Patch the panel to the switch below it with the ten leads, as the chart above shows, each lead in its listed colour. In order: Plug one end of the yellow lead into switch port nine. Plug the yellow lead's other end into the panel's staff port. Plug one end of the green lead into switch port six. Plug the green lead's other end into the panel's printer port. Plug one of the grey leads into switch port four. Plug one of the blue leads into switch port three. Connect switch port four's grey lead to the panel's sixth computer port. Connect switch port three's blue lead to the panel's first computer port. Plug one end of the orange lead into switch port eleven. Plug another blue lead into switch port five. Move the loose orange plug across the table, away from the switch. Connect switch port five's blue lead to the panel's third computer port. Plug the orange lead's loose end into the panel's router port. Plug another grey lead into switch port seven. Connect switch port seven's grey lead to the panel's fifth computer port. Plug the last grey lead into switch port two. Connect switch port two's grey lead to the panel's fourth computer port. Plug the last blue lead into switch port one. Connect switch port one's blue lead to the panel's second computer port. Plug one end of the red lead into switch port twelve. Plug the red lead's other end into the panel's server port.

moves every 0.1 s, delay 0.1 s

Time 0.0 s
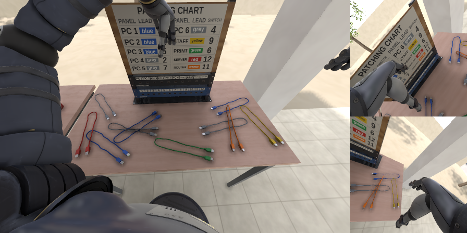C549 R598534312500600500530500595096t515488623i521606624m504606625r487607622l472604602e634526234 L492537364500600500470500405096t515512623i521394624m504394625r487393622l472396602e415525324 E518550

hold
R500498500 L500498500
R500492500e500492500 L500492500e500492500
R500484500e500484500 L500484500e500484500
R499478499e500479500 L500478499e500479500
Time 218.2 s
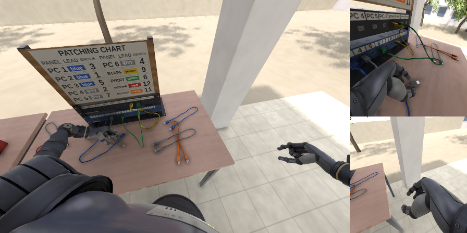C549 R611615301442577528543500590016t515525624i515569626m506543574r490540566l478539560e608610195 L411652333560572464449500414017t515476625i515431626m507457574r490460566l478461560e385602256 E518550

hold
L509508500
L516517500500499500500
L512519500500498500500
L505515500
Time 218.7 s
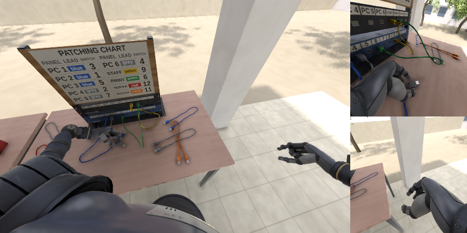C549 R611615301442577528543500590016t515525624i515569626m506543574r490540566l478539560e608610195 L415656333560572465450500414017t515476625i515431626m507457574r490460566l478461560e387604256 E518550

L501509499
hold
hold
hold
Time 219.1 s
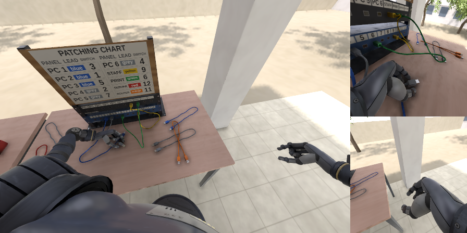C549 R611615301442577528543500590016t515525624i515569626m506543574r490540566l478539560e608610195 L416660333561572466451500413017t516475625i515431626m507457574r490460566l478461560e389606256 E518550

Lt499495500i500505500
hold
Lt499495500i500506500
Lt499495500i500506500
Lt499495500i500506500
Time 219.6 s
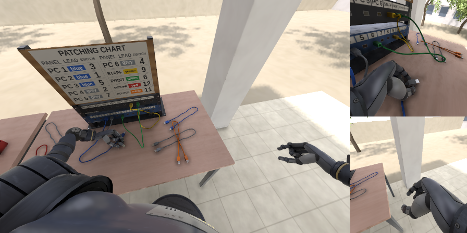C549 R611615301442577528543500590016t515525624i515569626m506543574r490540566l478539560e608610195 L416660333561572466451500413011t516471625i515435626m507457574r490460566l478461560e388606256 E518550

Lt499495500i501506500
Lt499494500i501507500
Lt500495498i501506498
Lt500487495i502512495m500500498r500500497l501500498
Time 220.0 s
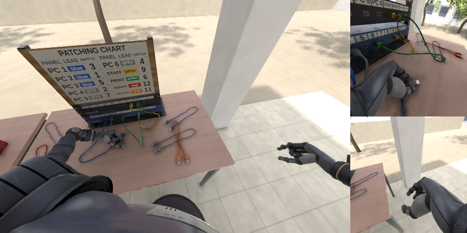C549 R611615301442577528543500590016t515525624i515569626m506543574r490540566l478539560e608610195 L416660333561572466451500413005t516468625i516440627m507457574r490460566l478461560e388606256 E518550

Lt501480492i503518492m500500497
Lt500485495i502513495m500500497r500500497l501500497
Lt500491497i501508497m500500497r500500497l501500497
Lm500500497r500500497
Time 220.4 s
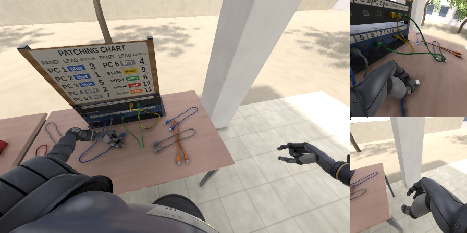C549 R611615301442577528543500590016t515525624i515569626m506543574r490540566l478539560e608610195 L416660333561572466451500413003t516467624i516441625m507457571r490460564l479461558e388606256 E518550

Lm500500497r500500497l500500498
Lm500500497r500500497l500500498
hold
Lm500500497r500499497l500499498
L501493501
L501481501m500500497l500499498e491491496
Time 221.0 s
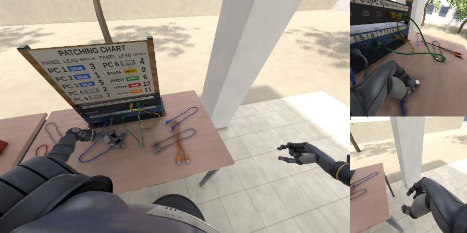C549 R611615301442577528543500590016t515525624i515569626m506543574r490540566l478539560e608610195 L416660333561572466451500413004t516467624i516441625m507456566r491460559l479461553e389606256 E518550

L500472502500497500500
L500468503500493500500m500499498r499499499l500499499
L501472503500489500500
L501480502500485501500
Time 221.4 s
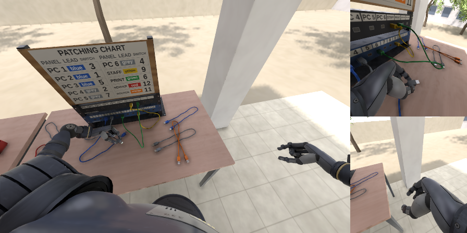C549 R611615301442577528543500590016t515525624i515569626m506543574r490540566l478539560e608610195 L416649334562572469455500411004t516467624i516440625m507456563r490459557l479459552e385602252 E518550

L501486502500482501500i502510497r500498499l500499499
L501488502500481500500t501492498
L501488502501481500500
L502488502501481500500i501509497
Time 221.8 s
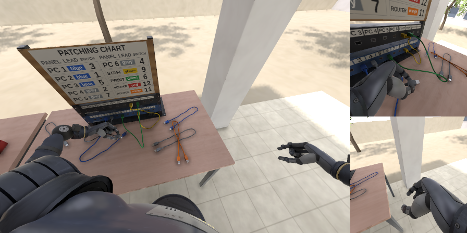C549 R611615301442577528543500590016t515525624i515569626m506543574r490540566l478539560e608610195 L417642336567573485479499402004t516467624i516441625m507455563r490457556l478458551e385601241 E518550

L503488503500481500500
L503489504500481501500
L503490504500482501500
L503490504500482500500
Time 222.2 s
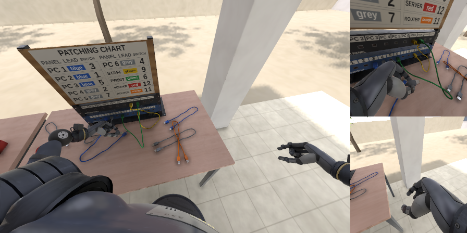C549 R611615301442577528543500590016t515525624i515569626m506543574r490540566l478539560e608610195 L418637338568573505508500400005t516467624i516441625m507455563r490457556l478458550e387600232 E518550

L503489505500481500500
L504490506500481500500
L505490506500481500500
L505491507499481501500
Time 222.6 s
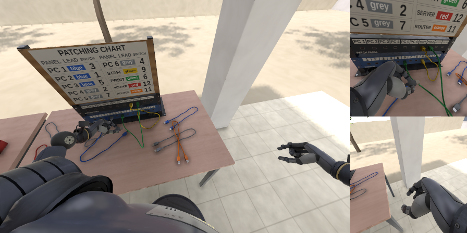C549 R611615301442577528543500590016t515525624i515569626m506543574r490540566l478539560e608610195 L419632341563574524535500406005t516467624i516441625m507455563r490457556l478458550e391602226 E518550

L504491507499481501500
L504492508500481500500
L505493508500481500500
L505492508499481501500
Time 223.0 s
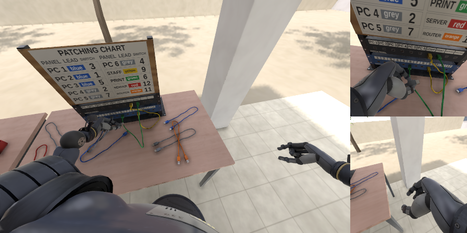C549 R611615301442577528543500590016t515525624i515569626m506543574r490540566l478539560e608610195 L421628344554574540560500420005t516467624i516441625m507455563r490457556l478458550e403613227 E518550

L506492508499481501500t501491498
L506492509500481501500
L505492509500481501500
L505491509499482501500e521512525
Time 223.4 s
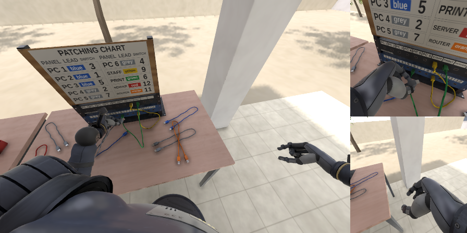C549 R611615301442577528543500590016t515525624i515569626m506543574r490540566l478539560e608610195 L422625349539575554581500441004t516467624i516441625m507455563r490457556l478458550e419624235 E518550

L505492509499482501500e512507527
R499500500 L505492509499481501500e514507529
L505493510499481500500e511505532
L504494511499481500500e512504533
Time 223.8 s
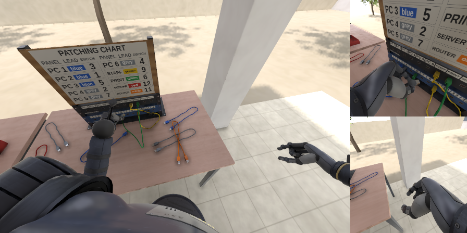C549 R611615301442577528543500590016t515525624i515569626m506543574r490540566l478539560e608610195 L424621353522576562594500466004t516467624i516441625m507455563r490457556l478458550e427629247 E518550

L503496512499481501500t502490497i502510497e513503534
L503497513499482500500i501509497e512501534
L502499513500482500500t501491497e511499533
L501501513500481500500e516498530
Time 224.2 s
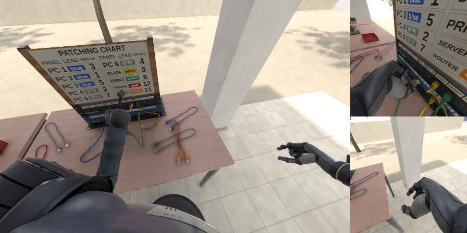C549 R611615301442577528543500590016t515525624i515569626m506543574r490540566l478539560e607610195 L425619358504576565600500494004t516467624i516441625m507455563r490457556l478458550e432630261 E518550

L500504513499482500500e519498528
L500506514499485500500
L499506514499490500500
L498503512
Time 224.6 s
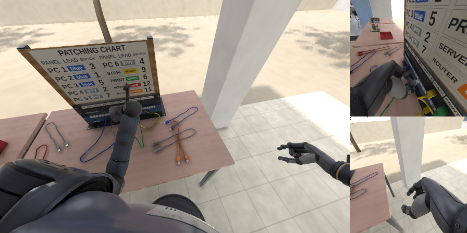C549 R611615301442577528543500590016t515525624i515569626m506543574r490540566l478539560e607610195 L424621364487576563598500520004t516467624i516441625m507455563r490457556l478458550e439629274 E518550

L497500509500499500500
L497499505
L499500502
L500500501
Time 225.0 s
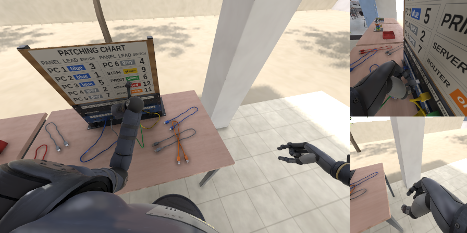C549 R611615301442577528543500590016t515525624i515569626m506543574r490540566l478539560e608610195 L423621368484577562597500524004t516467624i516441625m507455563r490457556l478458550e441628278 E518550

hold
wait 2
L501500501
L503500502
L502499503
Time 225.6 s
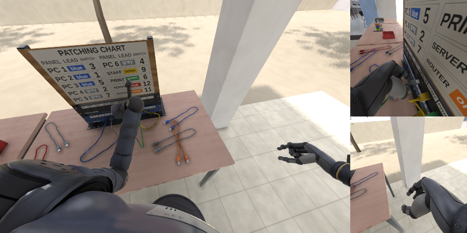C549 R611615301442577528543500590016t515525624i515569626m506543574r490540566l478539560e608610195 L423621369485577562597500524004t516467624i516441625m507455563r490457556l478458550e441628278 E518550

L500499503
L499500503
L499500504
L499500505
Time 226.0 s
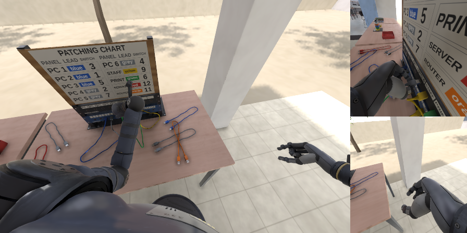C549 R611615301442577528543500590016t515525624i515569626m506543574r490540566l478539560e608610195 L424621370485577562597500524004t516467624i516441625m507455563r490457556l478458550e441628279 E518550

L499500506
L499500506
L500500507t501490497i501510497
Lt502489497i502512496
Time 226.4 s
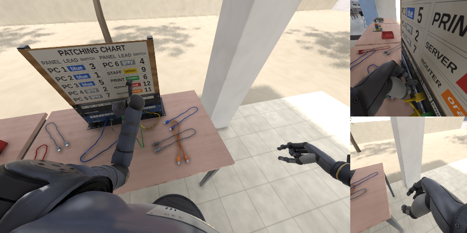C549 R611615301442577528543500590016t515525624i515569626m506543574r490540566l478539560e608610195 L423621372484577562597500524004t516467624i516440625m507455563r490457556l478458550e441627281 E518550

Lt502487496i502514495
L500500503t503485495i503516494
Lt503483495i503518494
Lt502487496i502514495
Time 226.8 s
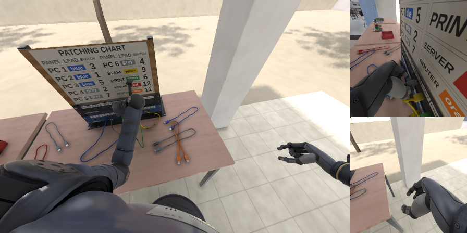C549 R611615301442577528543500590016t515525624i515569626m506543574r490540566l478539560e608610195 L423621373484577562597500524004t515466624i516441625m507455563r490457556l478458550e442627282 E518550

L500501501t501496499i501505499
L501501500t500501500i500499500
Lt500503500i500498500
L501500499i500498500
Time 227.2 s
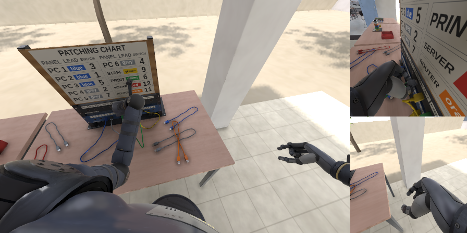C549 R611615301442577528543500590016t515525624i515569626m506543574r490540566l478539560e608610195 L423621373484577562597500524005t515467624i515439626m507455563r490457556l478458550e442627282 E518550

L501501492501500500500
L501502485502500501500i500500499
L501502488e495503488
Li499499500m500500502r500501502l500501501
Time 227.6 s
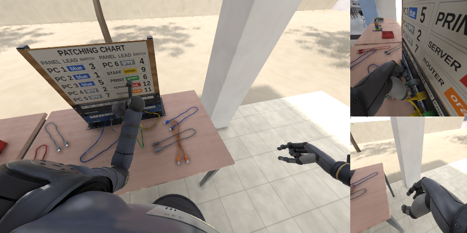C549 R611615301442577528543500590016t515525624i515569626m506543574r490540566l478539560e608610195 L424622369484576563597500524008t515469624i516437626m507455563r490457556l478458550e441628278 E518550

Lt500501500m499501507r500502506l501502505
Li500499500m499501505r500502504l500502504
Lr500503504l501501506
Lm500501504r500502504l500501504
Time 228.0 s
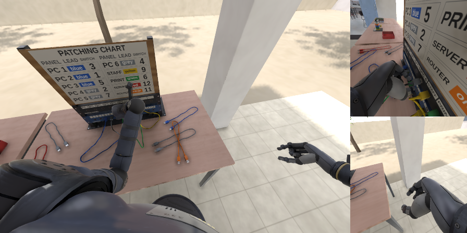C549 R611615301442577528543500590016t515525624i515569626m506543574r490540566l478539560e608610195 L424622368484575564597500524009t515470624i515436626m506457568r490459560l478460554e440628277 E518550

Lt500496500i500504500m500500506r500500505l501501504
L499499500
Li500504500m500499503
Lt500497500i500505500
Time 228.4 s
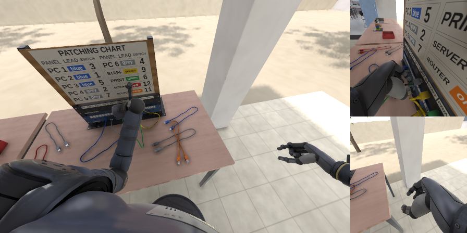C549 R611615301442577528543500590016t515525624i515569626m506543574r490540566l478539560e608610195 L424622368484575564597500524005t515467624i515439625m506457573r490460565l479461559e440628277 E518550

L500500500t500497500
Li501505500
Lt500497500i501505500
Lt500496500i501506500
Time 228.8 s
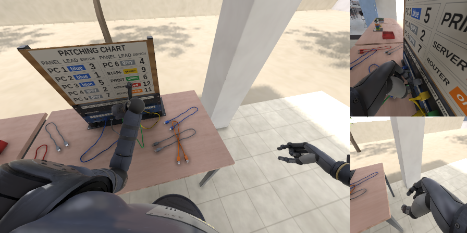C549 R611615301442577528543500590016t515525624i515569626m506543574r490540566l478539560e608610195 L424622368484575564597500524000t515464624i516443626m506457574r490460566l479461559e440628277 E518550

Lt501496499i501505498
Lt502487495i503514494m500500498r500500498l500499498
Lt503476491i505525489m500500497r500500497l501500497
Lt501484495i502518494m500500497l501500497
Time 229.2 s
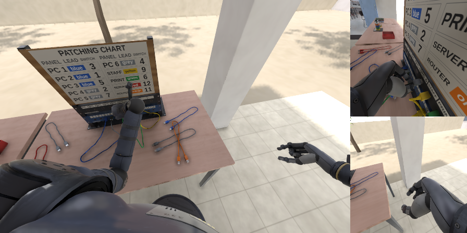C549 R611615301442577528543500590016t515525624i515569626m506543574r490540566l478539560e608610195 L424622368484575564597500524000t515463624i517445626m506456574r490460565l479461559e440628277 E518550

Lt502482494i503519493m500500497r500500497l501500497
Lt501487496i502513495m500500497r500500497
Li502514495m500500497l500500498
Lt502485495i503515494m500500497r500500497l500500498
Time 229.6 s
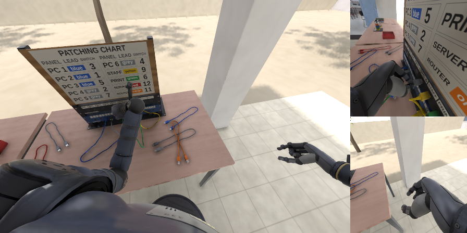C549 R611615301442577528543500590016t515525624i515569626m506543574r490540566l478539560e608610195 L424622368484575564597500524000t515463625i516446626m506456570r490460561l479461555e440628277 E518550

Lt502482494i503518493m500500497l500500498
Lt502480492i504520491m500500497r500499497l500499498
L500500503t502478491i504523490m500500497
L500500506t503475490i505525488l500499499
L500500509t504473489i506527487m500499498r499499499l500499499
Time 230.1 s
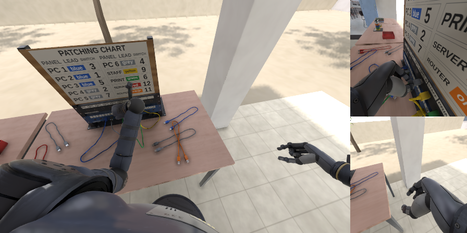C549 R611615301442577528543500590016t515525624i515569626m506543574r490540566l478539560e608610195 L424622369484576564597500524000t514463624i516446626m506456565r491459557l479460552e440628277 E518550

L500501513
L500501516m500499499r499499499l500499499
L500501516r500499499
L500502516
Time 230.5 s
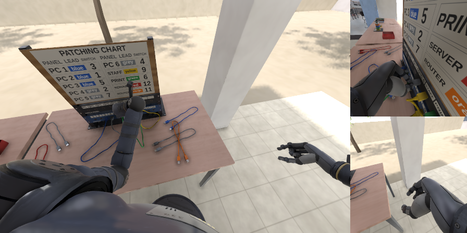C549 R611615302442576528543500590016t515525624i515569626m506543574r490540566l478539560e607610196 L424621371483576563597500525000t513462624i516445626m506455563r490458557l478459551e441628281 E518550

L499503516
hold
hold
hold
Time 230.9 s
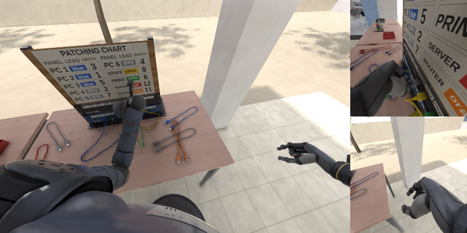C549 R611615302442576528543500590016t515525624i515569626m506543574r490540566l478539560e607610197 L424621372483576563597501526000t513461624i516445626m506455563r490458556l478458551e441627283 E518550

hold
L499503506t505478490i505525488m500500501r500499501l500500501
L499503498t503492496i502510495m500499503r500501504l501501503
L500500496t502508500i500492499m500501505r500502508l501502507
L501495493t501514500i499486499m500502509r500501506l500502505
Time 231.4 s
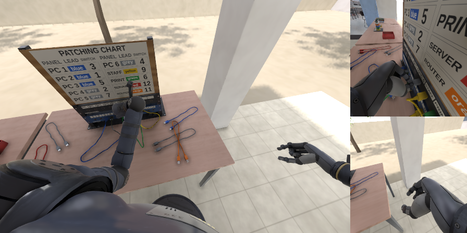C549 R611615301442577528543500590016t515525624i515569626m506543574r490540566l478539560e608610195 L424621370483575563597500525000t514462624i516445626m506455564r490458557l478459552e441628279 E518550

L502485482500504500500t500515501i499484500r500500503e491502490
R500499499 L499480470501509500500t500509500i499490500r500500502l500500502e484504479
L491489459501513500500i500497500m500500502r500501503e476506458
L484501454501516500500i500501500r500500502e469504437
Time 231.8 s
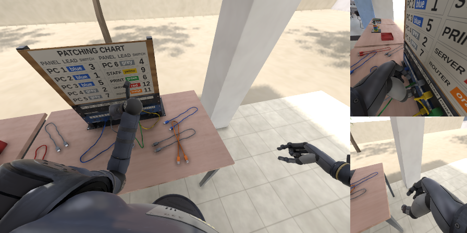C549 R611615301442576528543500590016t515525624i515569626m506543574r490540566l478539560e607610195 L424616362488575565598500518018t515476624i515430625m506457573r490459563l478461557e438629273 E518550

R499500500 L479512454502518500500r500500502l501500501e464497421
L477521456502519500500e463486411
R501500499 L477526459501519500500e465472408
L477529461501518500500l500500501e469458411
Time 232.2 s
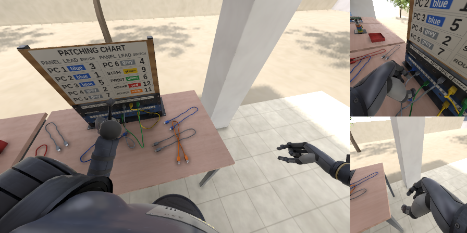C549 R611615301442577528543500590016t515525624i515569626m506543574r490540566l478539560e608610195 L417621343506574567600500491018t515476624i515430625m506457574r490459566l479461559e424627241 E518550

L477533464501518500500
L478535468502517499500
L486532479501511499500
L494527492
